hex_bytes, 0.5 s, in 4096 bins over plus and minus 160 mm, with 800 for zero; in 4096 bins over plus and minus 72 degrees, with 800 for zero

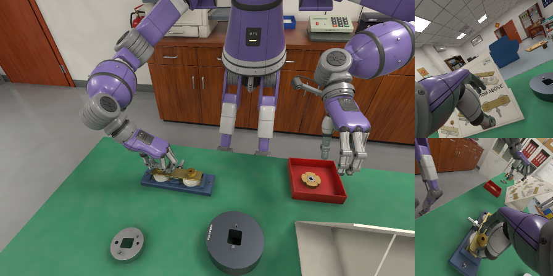R -159 473 436, 0 100 -1, 99 0 -13, 34, tips 15 22 124, 23 71 125, 6 72 125, -10 40 66. L 259 362 333, -7 91 -41, -2 41 91, 66, tips 15 -6 124, 24 -87 126, 6 -87 125, -10 -40 66. Base. Camera 534, -3 65 76, 100 5 0

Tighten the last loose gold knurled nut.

7FA8077EC7FF7FD5EEA418008008008008008008008008008008008008008008008008008004F9800800800800800800800800800800800800800800800
